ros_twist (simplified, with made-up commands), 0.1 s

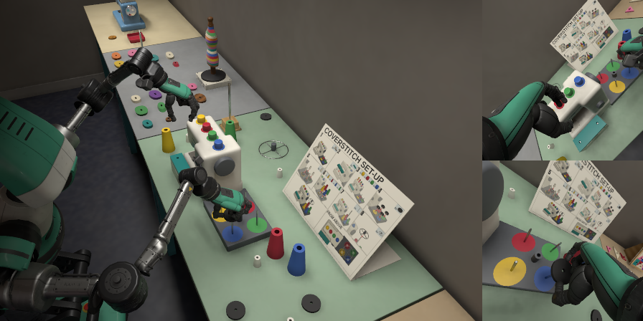R 681 -7 112, 1 0 -100, 100 0 1, 29, tips 16 17 108, 16 77 108, 7 45 63, -10 43 56, -22 41 51. L 558 264 317, -1 0 -100, -100 0 1, 39, tips 15 -20 125, 24 -73 126, 6 -74 126, -10 -40 66, -21 -39 60. Base. Camera 587 -825 1008, 12 77 -63, 99 -15 0

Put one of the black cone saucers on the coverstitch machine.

right_twist: {linear: {x: -0.003, y: -0.001, z: -0.027}, angular: {x: 0.00, y: 0.00, z: 0.00}}
right_gripper: {position: 0.013}
right_thumb: {thumb_x: 0.000, thumb_y: 0.000, thumb_z: 0.000}
right_index: {index_x: 0.000, index_y: 0.000, index_z: 0.000}
right_middle: {middle_x: 0.000, middle_y: 0.000, middle_z: 0.000}
right_ring: {ring_x: 0.000, ring_y: 0.000, ring_z: 0.000}
right_little: {little_x: 0.000, little_y: 0.000, little_z: 0.000}
left_twist: {linear: {x: 0.000, y: 0.000, z: 0.000}, angular: {x: 0.00, y: 0.00, z: 0.00}}
left_gripper: {position: 0.039}
left_thumb: {thumb_x: 0.000, thumb_y: 0.000, thumb_z: 0.000}
left_index: {index_x: 0.000, index_y: 0.000, index_z: 0.000}
left_middle: {middle_x: 0.000, middle_y: 0.000, middle_z: 0.000}
left_ring: {ring_x: 0.000, ring_y: 0.000, ring_z: 0.000}
left_little: {little_x: 0.000, little_y: 0.000, little_z: 0.000}
cmd_vel: {linear: {x: 0.000, y: 0.000}, angular: {z: 0.00}}
